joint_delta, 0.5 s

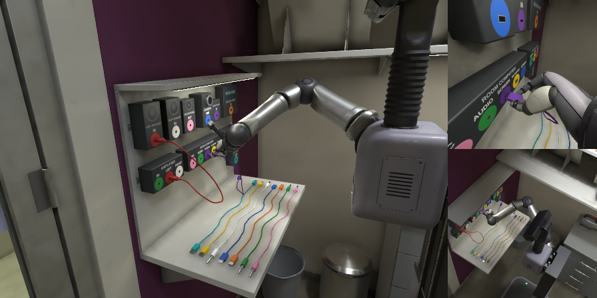R joints 122 30 52 104 58 89 -1, 592 -160 224, 74 -1 -67, 0 -100 2, 6, tips 13 26 104, 13 51 106, 6 38 53, -8 36 47. Torso joints 803. Base. Camera 143 675 534, 42 -86 -30, -90 -43 -4

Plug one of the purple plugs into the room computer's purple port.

R485479511455523503502494t504526489i506473486m500500500r500500500 B500500500
